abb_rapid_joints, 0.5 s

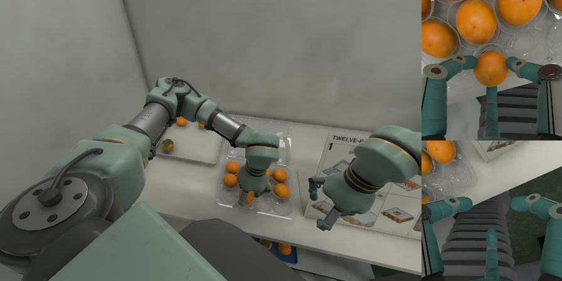R joints 112 19 -121 114 -99 71 7, 426 -66 159, 0 0 -100, -50 -87 0, 59, tips 0 -38 139, 33 19 139, -32 19 139. L joints 81 35 -102 121 -134 96 4, 393 133 61, -1 0 -100, 57 -82 -1, 46, tips 0 30 146, 28 -15 147, -27 -16 147. Torso joints 438. Base. Head 39 46. Camera 90 51 624, 54 44 -72, 62 -78 0
T_ROB_R: MoveAbsJ [111.7,18.8,-121.2,113.8,-98.9,71.1,6.7], vmax, fine, tool0;
T_ROB_R: g_MoveTo 59.0;
T_ROB_R: Set_thumb [0.0,-37.8,139.3];
T_ROB_R: Set_index [32.6,18.6,139.4];
T_ROB_R: Set_middle [-32.1,18.7,139.5];
T_ROB_L: MoveAbsJ [81.0,35.2,-101.5,121.2,-134.1,95.8,4.0], vmax, fine, tool0;
T_ROB_L: g_MoveTo 46.3;
T_ROB_L: Set_thumb [0.0,30.5,146.2];
T_ROB_L: Set_index [27.9,-15.3,146.5];
T_ROB_L: Set_middle [-27.0,-15.5,146.8];
Set_torso [437.6];
Set_base [0.0,0.0,0.0];
Set_head [38.6,45.8];

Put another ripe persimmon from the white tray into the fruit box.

T_ROB_R: g_MoveTo 59.2;
T_ROB_R: Set_thumb [0.0,-38.0,139.4];
T_ROB_R: Set_index [32.5,18.7,139.5];
T_ROB_R: Set_middle [-32.5,18.3,139.4];
T_ROB_L: MoveAbsJ [79.0,34.9,-102.4,120.0,-135.9,94.3,4.3], vmax, fine, tool0;
T_ROB_L: g_MoveTo 51.2;
T_ROB_L: Set_thumb [0.0,33.6,146.5];
T_ROB_L: Set_index [30.7,-17.3,146.6];
T_ROB_L: Set_middle [-30.0,-17.1,147.0];
Set_base [0.0,0.1,0.0];
Set_head [38.5,45.7];
